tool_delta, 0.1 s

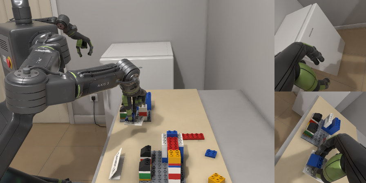R -42 425 854, 0 100 0, 15 0 99, 26, tips 15 25 124, 24 66 125, 7 66 126, -10 43 56, -22 42 51. L -326 339 1514, 0 100 1, -78 0 -63, 42, tips 15 -18 124, 23 -75 125, 6 -75 125, -10 -40 66, -22 -39 59. Base. Camera 1312, -2 36 93, 100 5 0

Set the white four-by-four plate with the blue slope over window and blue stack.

R464544477500500525485t502528490i498488497m499485494r500500500l500500500 L500500500500500500501t500500500i500500500m500500500l500500500 B500500500
